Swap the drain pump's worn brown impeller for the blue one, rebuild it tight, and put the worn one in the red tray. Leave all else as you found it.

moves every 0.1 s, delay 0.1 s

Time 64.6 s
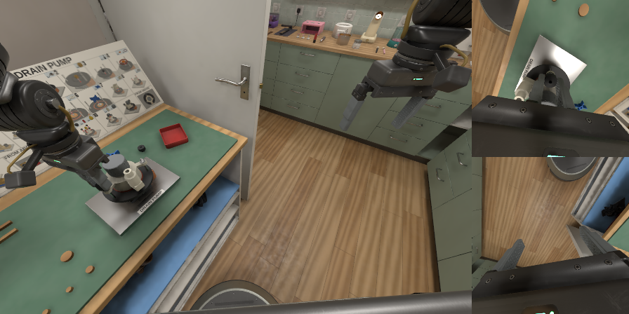C548 R577564332500600500400500496110e620490286 L421594316500600500404500529024e372504285

L500500500500549500500e500500500
L500500500500560500500
L500500500500563500500
L500500499500563500500e500500500
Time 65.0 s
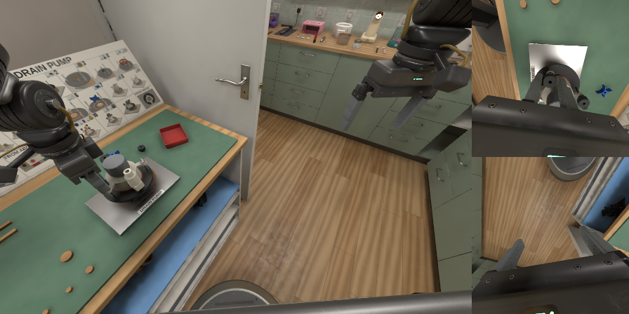C548 R577564332500600500400500496110e620490286 L421595316500600500436500577032e372504285

L500500500500564500500
L500500500500563500500
L500500500500563500500e500500500
L500500500500563500500
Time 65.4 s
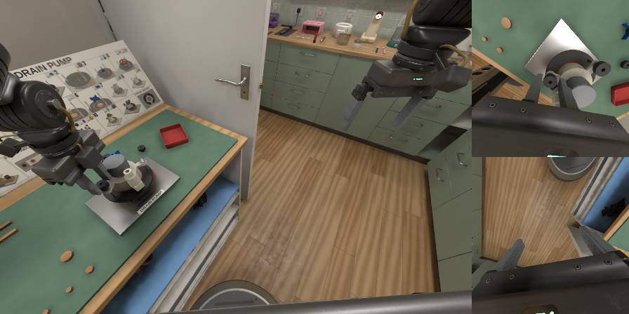C548 R577564332500600500400500496110e620490286 L421595316500600500521500598032e371505286

L500499500500564500500
L500500500500563500500e499501500
L500500500500563500500
L500500499500564500500e500500500
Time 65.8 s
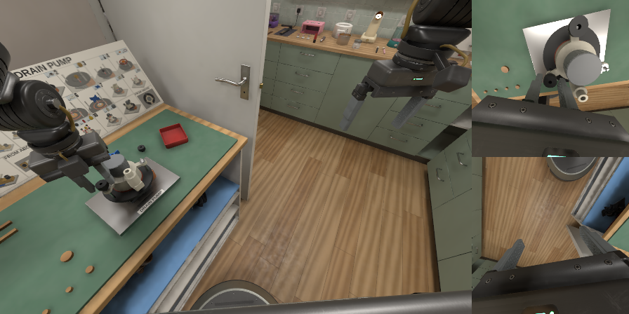C548 R577564332500600500400500496110e620490286 L421595316500600500589500545032e371505286

L500500499500563500500
L500500500500563500500e499500499
L500500500500563499500
L500500500500563500500e499500499
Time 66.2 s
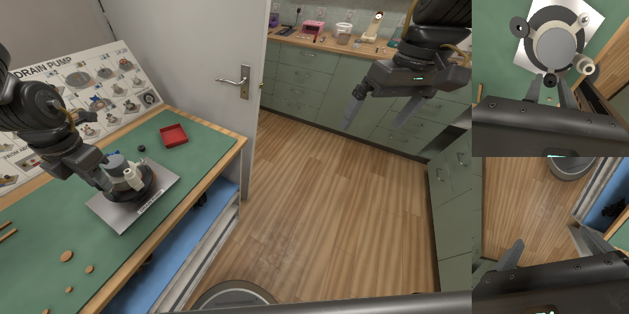C548 R577564332500600500400500496110e620490286 L421595316500600500591500458032e371505286

L500500500500563500500
L500500500500563500500e500499501
L500500500500563500500
L500500500500564500500
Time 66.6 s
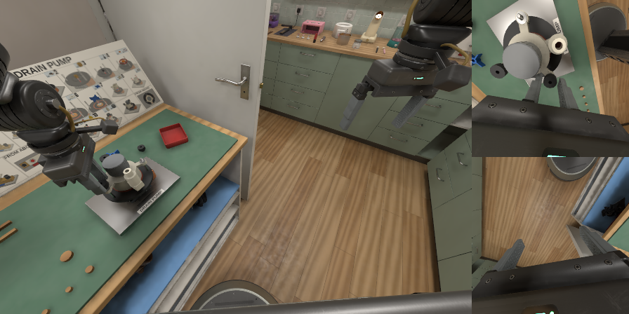C548 R577564332500600500400500496110e620490286 L421595316500600500524500403032e371506286

L500500500500564500500e500501500
L500500500500563500500
L500500500500559500500
L500500500500538500500e500500500
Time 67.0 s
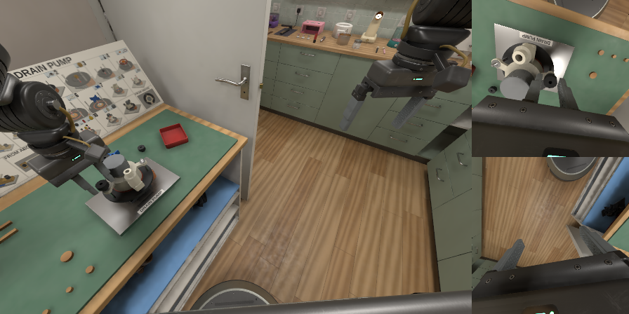C548 R577564332500600500400500496110e620490286 L421595316500600500438500421032e371506286

L500500500500516500500
hold
hold
hold
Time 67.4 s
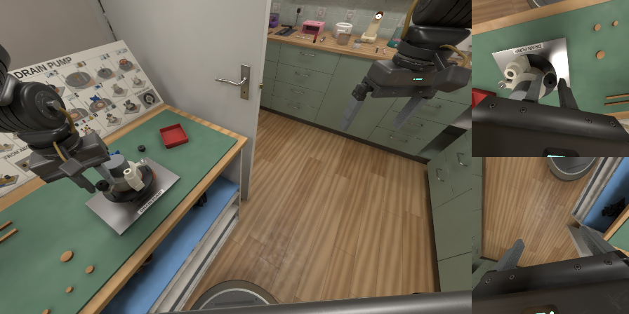C548 R577564332500600500400500496110e620490286 L421595316500600500415500447032e370506286

L500500500500498500488
L500500500500492500500
L500500500500472500500
L500499500500451500500e501499499
L500499500500439500500
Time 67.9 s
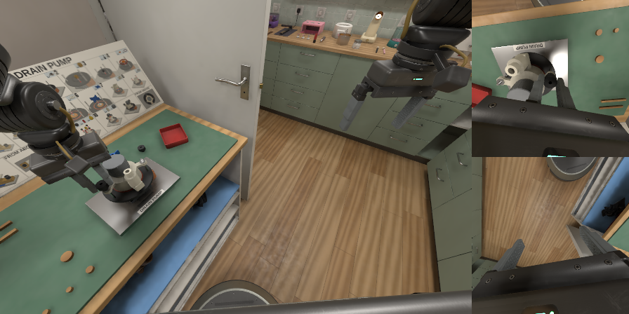C548 R577564332500600500400500496110e620490286 L421595316500600500426500433024e370507286

L500499500500436500494e501498499
L500499500500437500500
L500499500500437500500e501497499
L500499500500437500500
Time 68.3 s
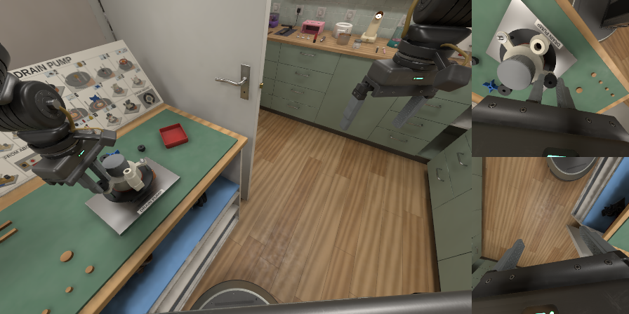C548 R577564332500600500400500496110e620490286 L421595316500600500504500400024e371506286

L500499500500436500500
L500499500500437500500e500498499
L500499500500437500500
L500499499500436500500e501497498
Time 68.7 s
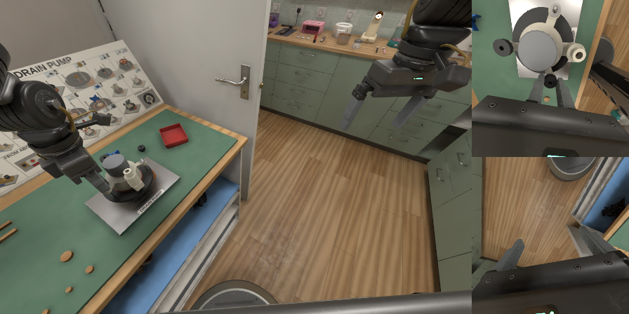C548 R577564332500600500400500496110e620490286 L421595316500600500580500440024e371506286

L500499499500436500500
L500499499500437500500
L500499499500437500500e501498499
L500499500500436500500
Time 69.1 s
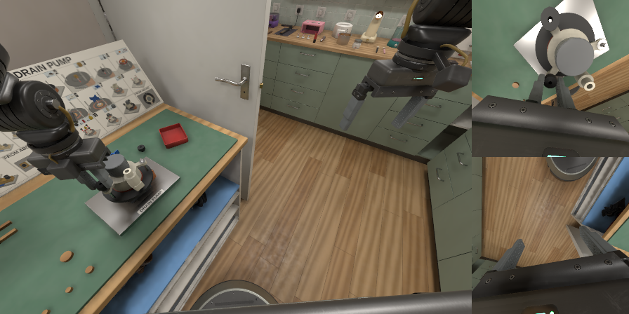C548 R577564332500600500400500496110e620490286 L421595316500600500597500525024e371505285

L500499500500436500500
L500499500500437500500e501498499
L500499500500436500500
L500499500500436500500e502496499
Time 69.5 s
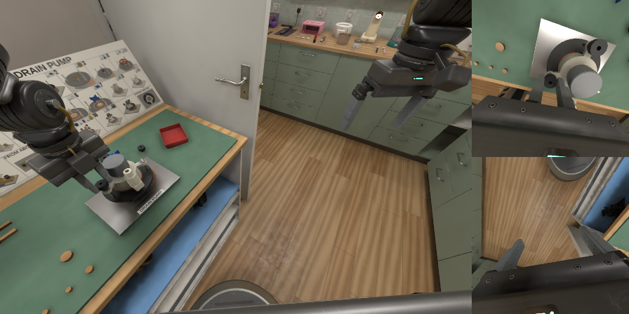C548 R577564332500600500400500496110e620490286 L421595316500600500540500592024e371505285

L500499500500437500500
L500499500500437500500
L500499499500437500500e501499499
L500499500500437500500
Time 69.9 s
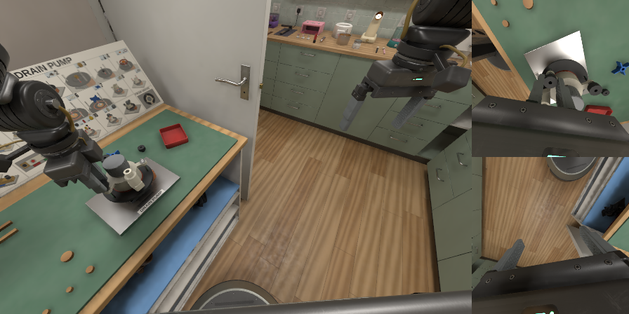C548 R577564332500600500400500496110e620490286 L421595316500600500452500588024e371505285

L500499500500441500500
L500499500500461500500e502498499
L500498500
hold
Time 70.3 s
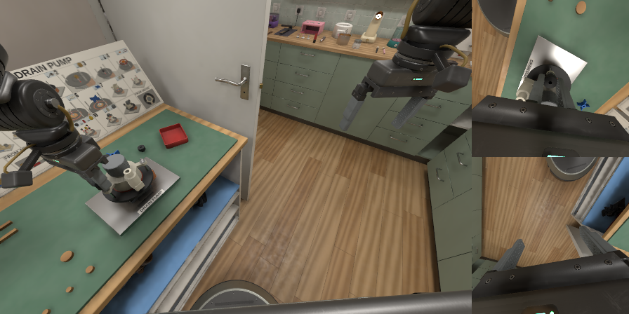C548 R577564332500600500400500496110e620490286 L421594316500600500405500530024e372504285

L501498500500500500500
hold
L500500500
hold
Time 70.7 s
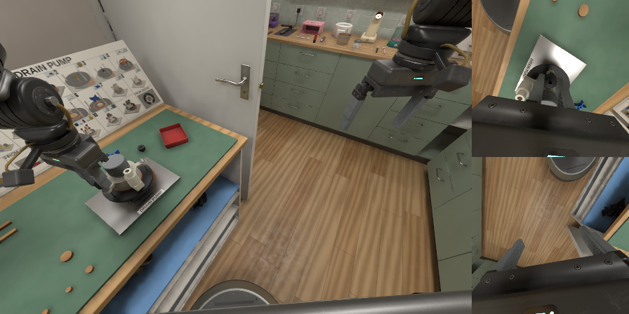C548 R577564332500600500400500496110e620490286 L421593316500600500404500528024e372503284

L499493500500504500500
L497481502500512500500
L488479508500522500500
L476487516500533500500
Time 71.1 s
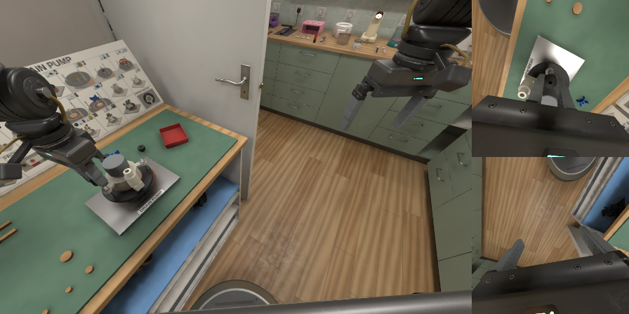C548 R577564332500600500400500496110e620490286 L420589317500600500408500539024e372502282

L464503524500542500500e490509496
L457517529500549500500e490515502
L456528531500552501500e491519507
L457534530501554501500e492522510
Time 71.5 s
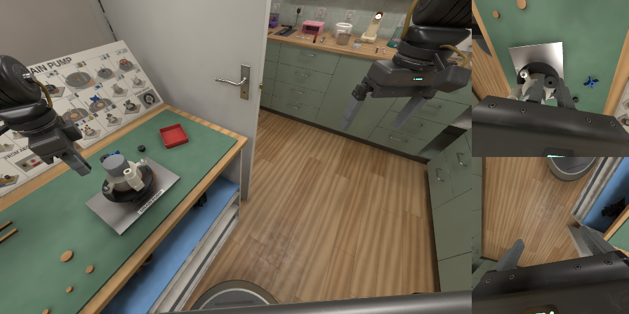C548 R577564332500600500400500496110e620490286 L406591327501600499447501585024e368505281

L460537528501554501500e490529512
L461540526501554501500e490533514
L464543524501552500500e491534514
L469544521501551500500e493535514
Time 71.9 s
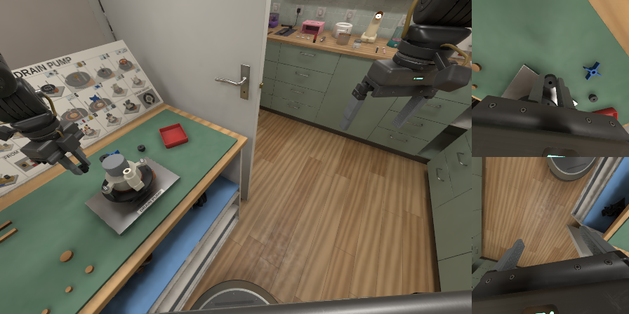C548 R577564332500600500400500496110e620490286 L390606338500600499520501598024e364516286

L478540515501540501500e494533511
L489531507501522501500e494527506
L497519502501508500500e495518502
hold
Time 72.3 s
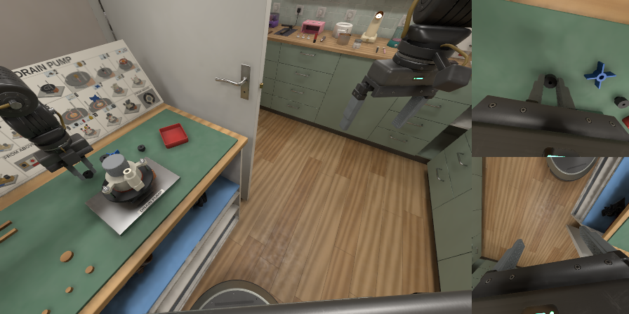C548 R577564332500600500400500496110e620490286 L383621343500600499562501579024e362529290

hold
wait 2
L501500500500500500512
hold
L500500500
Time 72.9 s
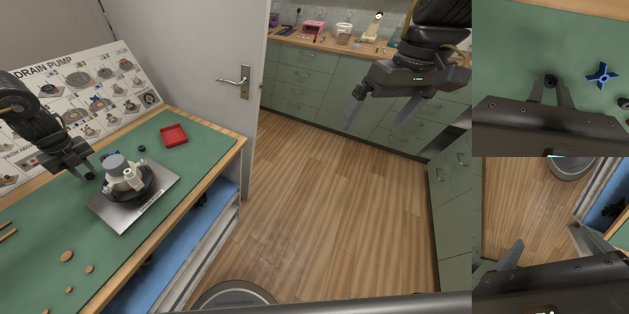C548 R577564332500600500400500496110e620490286 L382622343500600500563500578024e361531290

hold
hold
hold
L500494500500505500500
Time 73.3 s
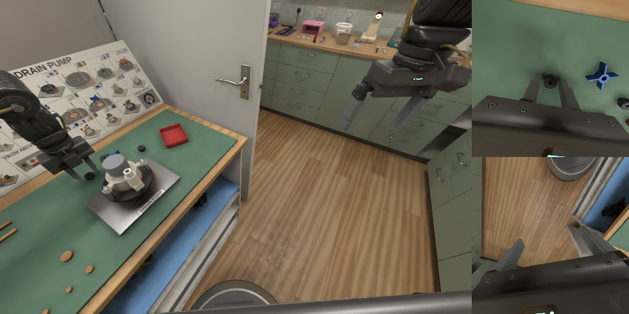C548 R577564332500600500400500496110e620490286 L382622343500600500563500578036e361531290

L501483500500513500500
L504474499500527500500
L508472498500542500500
L511473498500552500500
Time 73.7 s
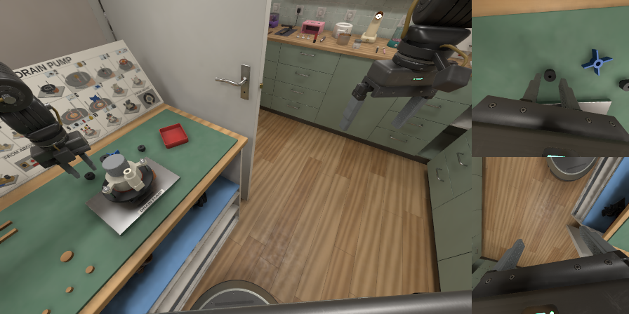C548 R577564332500600500400500496110e620490286 L383615343500600500581500559036e362528289

L514474498500556500500e508478498
L517476498500556500500e510477499
L519477497500556500500e510479499
L520478496500557500500e510481500
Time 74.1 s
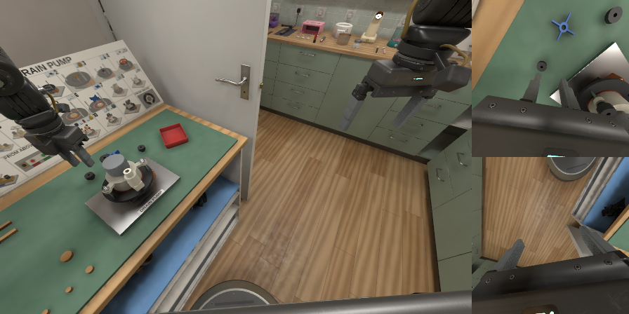C548 R577564332500600500400500496110e620490286 L390605342500600500599500484036e365519288

L519479496500556500500e510481500
L520480496499556500500e511481500
L521480497500556500500e512482500
L522481497500556500500e512483500
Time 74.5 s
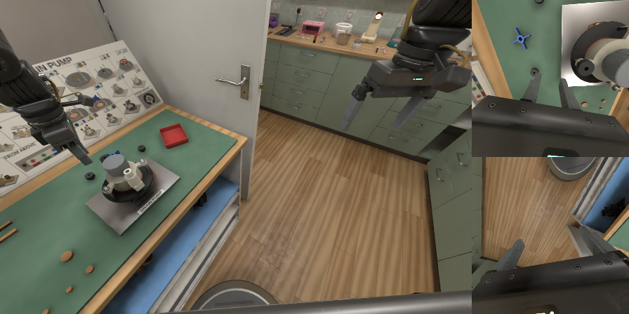C548 R577564332500600500400500496110e620490286 L398596340500600500557500418036e369511288

L523481496500556500500e513482500
L524482496499556500500e514482500
L523482496499556499500e514483500
L520487496499548499500e512486500
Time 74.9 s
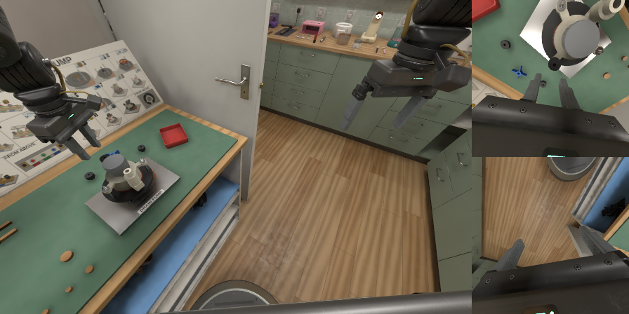C548 R577564332500600500400500496110e620490286 L407588339499600500481500402036e374504288

L515495497500534500500
L508501498500519500500
L503502500500508500500
hold
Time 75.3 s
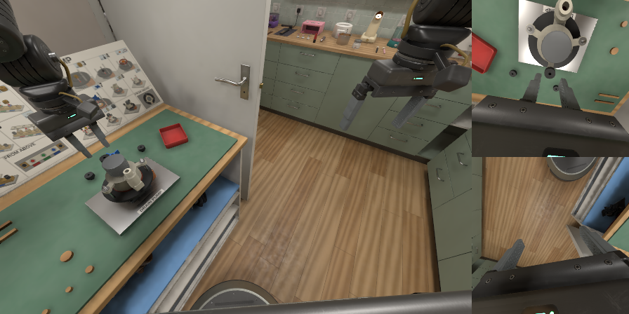C548 R577564332500600500400500496110e620490286 L412586338500600500441500419036e378500288

hold
hold
L500506499500502500500
L500513500500504500500
L500517500
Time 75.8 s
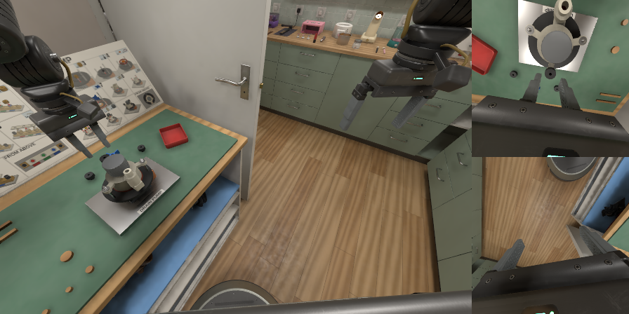C548 R577564332500600500400500496110e620490286 L412587338500600500440500420036e378500289

L500516500e494513506
L500513500e493514506
L500508499e494511504
L500504500
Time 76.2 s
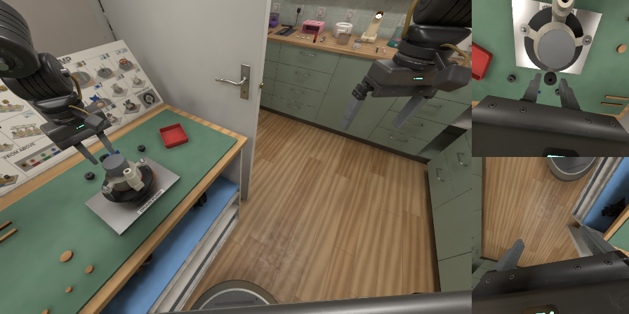C548 R577564332500600500400500496110e620490286 L412594338500600500438500422036e376505291

L500502500500500500479
L500501500500498500500
L500500500500492500500
L500500500500472500500
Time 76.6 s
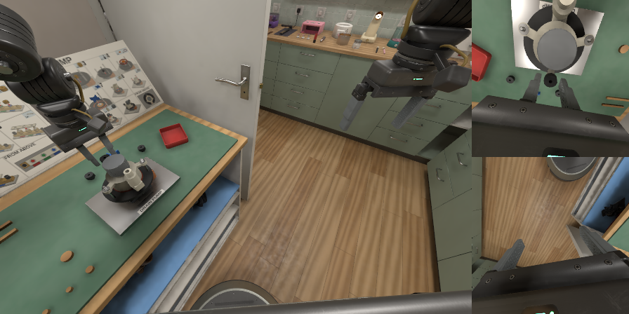C548 R577564332500600500400500496110e620490286 L412595338500600500439500421032e375507292

L500499500500451500500
L500499500500440500500
L500499500500437500500e498503500
L500499500500436500500
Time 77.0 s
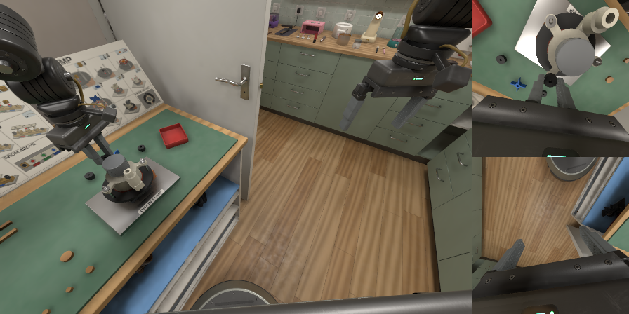C548 R577564332500600500400500496110e620490286 L413595338500600500492500400025e374509293

L500499500500437500500
L500499500500437500500e498504501
L500499500500437500500
L500499500500437500500
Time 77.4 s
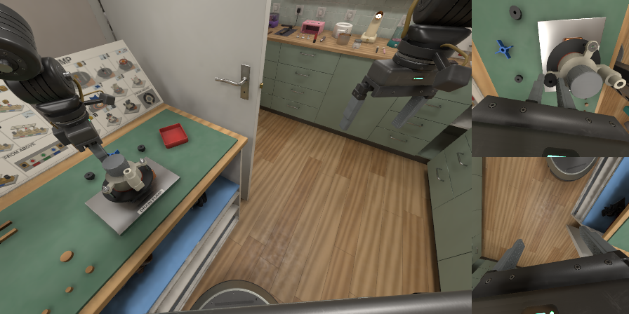C548 R577564332500600500400500496110e620490286 L412595338500600500573500432025e373510293

L500499500500436500500e501498499
L500499500500436500500e503493498
L500500500500437500500
L500500500500437500500e499501500
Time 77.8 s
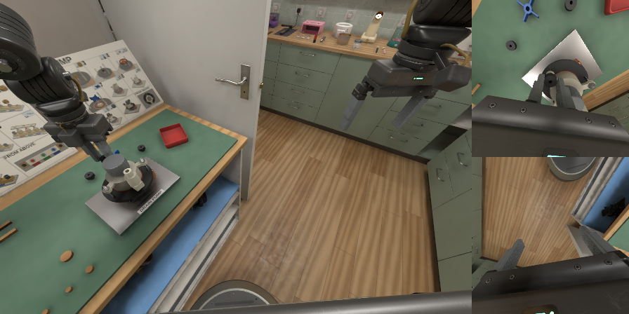C548 R577564332500600500400500496110e620490286 L412595338500600500599500515025e373510293

L500499500500437500500
L500499500500436500500e500502501
L500499500500436500500e503495499
L500499500500436500500
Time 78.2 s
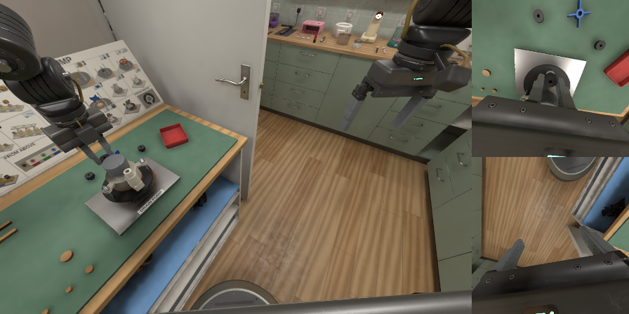C548 R577564332500600500400500496110e620490286 L413595338500600500550500587025e373511293

L500499500500437500500e501500501
L500499500500438500500
L500499500500438500500
L500500500499437500500e502496500
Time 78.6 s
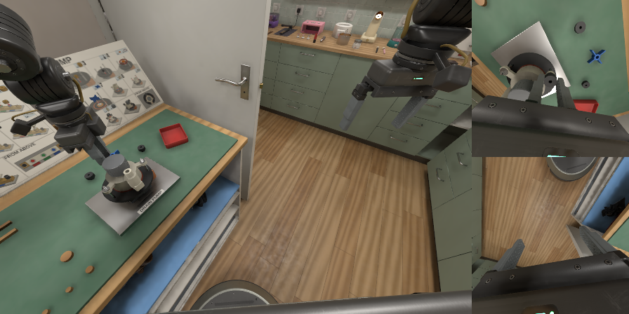C548 R577564332500600500400500496110e620490286 L413595338500600500463500593025e373511293

L500499500499436500500e504492498
L500499500500437500500
L500499500500440500500
L500499500500461500500e500501501
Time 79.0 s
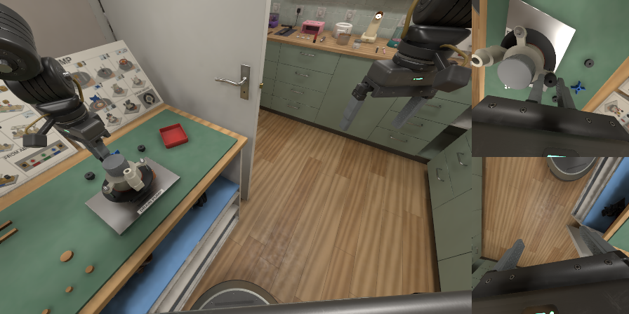C548 R577564332500600500400500496110e620490286 L412595338500600500404500529025e373510293

hold
hold
L500500500500500500500
hold
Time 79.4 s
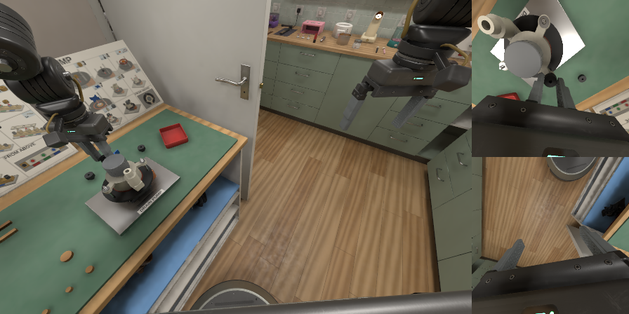C548 R577564332500600500400500496110e620490286 L412595338500600500400500496025e373511293

L500500500500501500510
L500500500500503500506
L500500500500517500500
L500500499500539500500
L500500499500556500500e502495499
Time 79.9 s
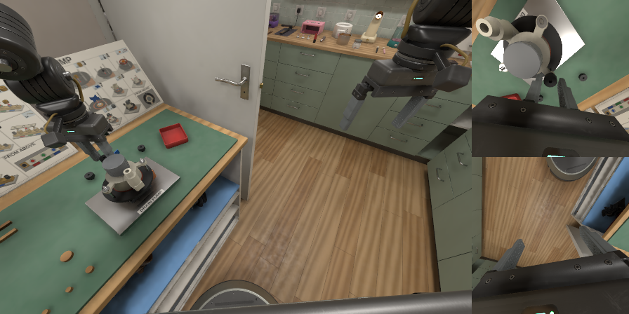C548 R577564332500600500400500496110e620490286 L412595338500600500400500505031e373511293

L500500500500562500500
L500499500500564500500e504493499
L500499500500563500500
L500499500500563500500
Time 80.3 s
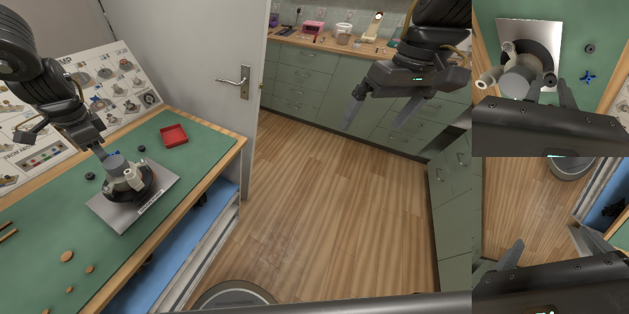C548 R577564332500600500400500496110e620490286 L412595338500600500437500577031e374509293

L500500500500563500500e503494498
L500500500500563500500
L500500500500563500500
L500500500500564500500
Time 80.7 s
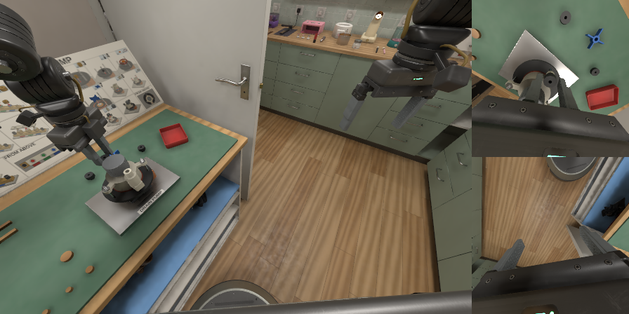C548 R577564332500600500400500496110e620490286 L412595338500600500520500598031e375507292

L500500500500563500500
L500500499500563500500
L500500499500563500500
L500500500500564500500
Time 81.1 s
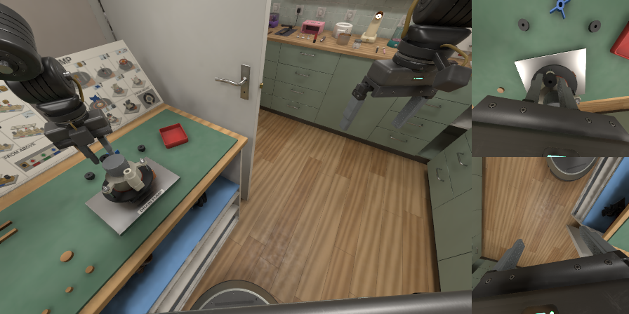C548 R577564332500600500400500496110e620490286 L412595338500600500589500545031e376506292

L500500500500564500500
L500500500500563499500e496505500
L500500500500563499500
L500500500500563500500
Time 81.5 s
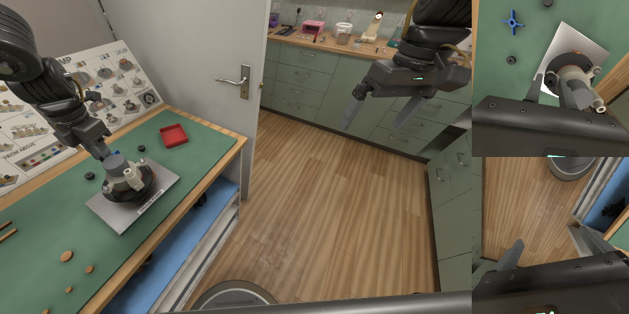C548 R577564332500600500400500496110e620490286 L412595338500600500591500458031e375506292

L500500500500563500500
L501500500500564500500e498502500
L500500500500564500500
L499500500500563500500
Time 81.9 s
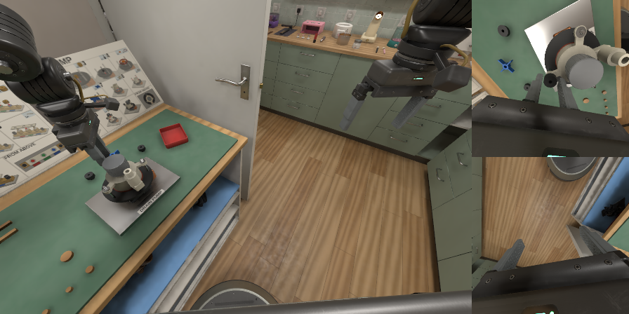C548 R577564332500600500400500496110e620490286 L413595338500600500523500403031e375507292

L500500500500563500500
L500500499500549500500
L500500499500526500500
hold
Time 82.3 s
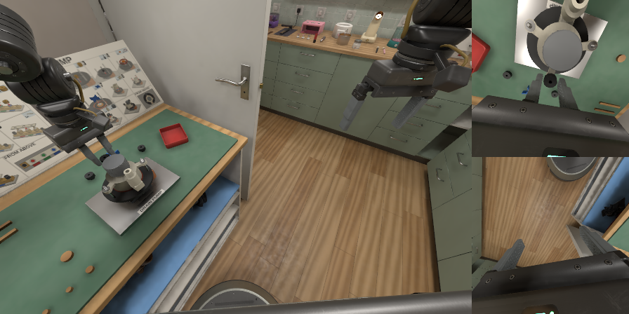C548 R577564332500600500400500496110e620490286 L413595338500600500443500418031e375506292

hold
hold
L500499500500498500488
L500499500500492500500
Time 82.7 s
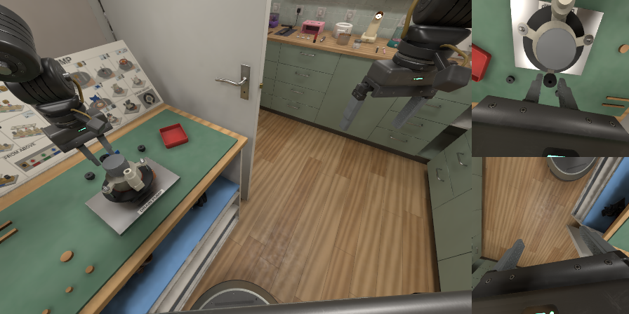C548 R577564332500600500400500496110e620490286 L412595338500600500438500422031e375506292

L500500500500472500500
L500500500500451500500e499502501
L500500500500439500500
L500500500500436500500
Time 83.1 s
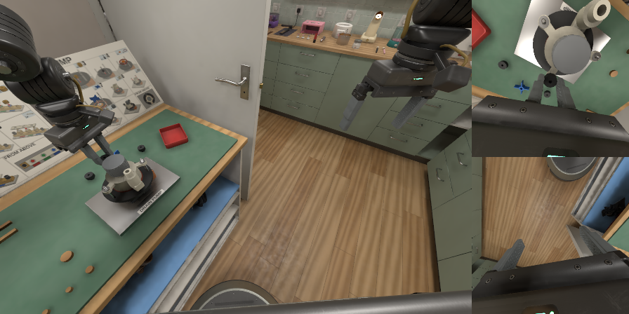C548 R577564332500600500400500496110e620490286 L412595338500600500481500402025e375507292

L500500500500436500500e498505501
L500500500500437500500
L500500500500437500500
L500500500500437500500e498504501
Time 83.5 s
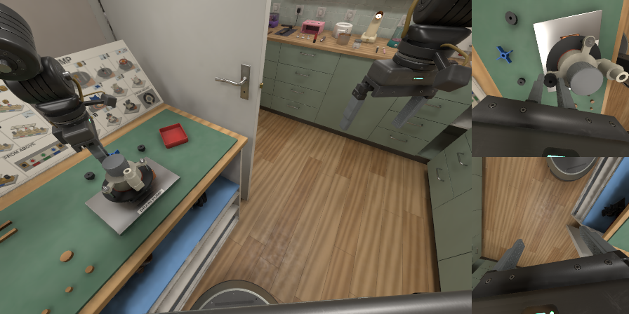C548 R577564332500600500400500496110e620490286 L412595338500600500565500424025e374509292

L500500500500436500500
L500500500500436500500
L500500500500437500500e498504501
L500500500500437500500e502495499
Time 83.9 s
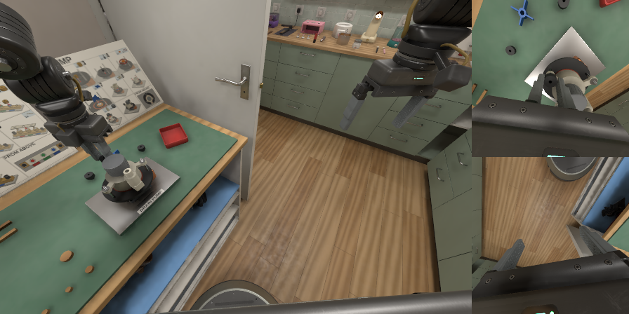C548 R577564332500600500400500496110e620490286 L412594338500600500600500503025e373511293

L500500500500436500500e503493498
L500500500500437500500
L500500500500437500500
L500500500500437500500e498504501
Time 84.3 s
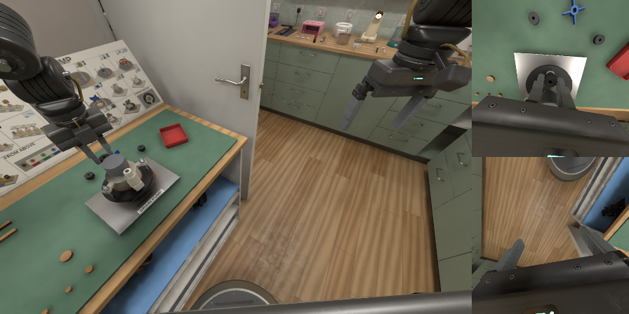C548 R577564332500600500400500496110e620490286 L412594338500600500560500580025e373510293

L500500500500436500500e501498500
L500500500500436500500e503494499
L500500500500437500500
L500500500500437500500e499502500
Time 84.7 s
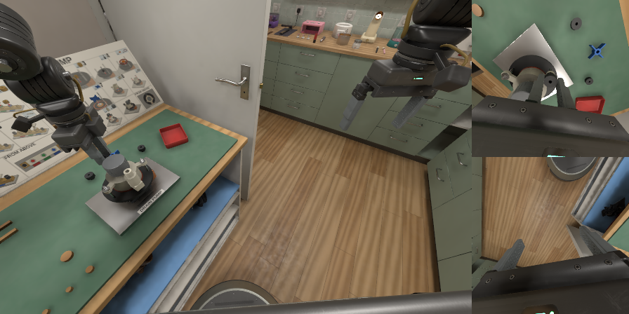C548 R577564332500600500400500496110e620490286 L412595338500600500474500597025e373510293

L500500500500437500500
L500500500500436500500e499503501
L500500500500436500500e502496499
L500500500500440500500
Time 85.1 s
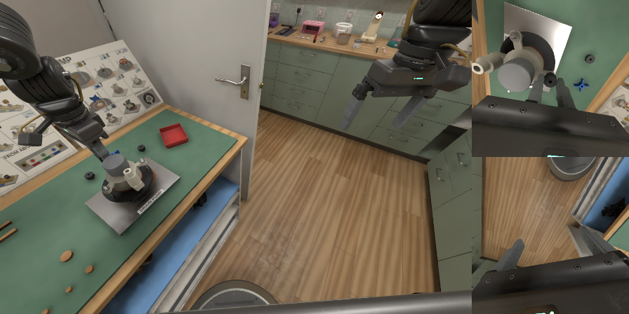C548 R577564332500600500400500496110e620490286 L412594338500600500408500539025e373511293

L500500500500462500500e502497500
hold
L500500500500497500500
hold
